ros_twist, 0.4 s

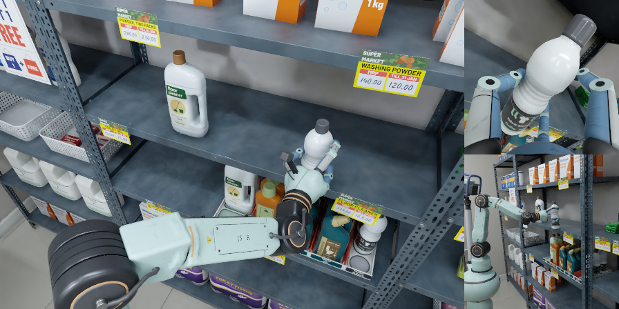R 551 -237 514, 100 -4 2, -4 -100 4, 76, tips 0 -36 147, 40 32 147, -41 32 148. Base. Camera -69 -286 1071, 66 30 -69, 41 -91 0

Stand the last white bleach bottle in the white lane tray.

twist: {linear: {x: -0.091, y: -0.106, z: -0.135}, angular: {x: 0.00, y: 0.00, z: 0.00}}
gripper: {position: 0.062}
thumb: {thumb_x: 0.000, thumb_y: 0.000, thumb_z: 0.000}
index: {index_x: 0.000, index_y: 0.000, index_z: 0.000}
middle: {middle_x: 0.000, middle_y: 0.000, middle_z: 0.000}
cmd_vel: {linear: {x: 0.000, y: 0.000}, angular: {z: 0.000}}
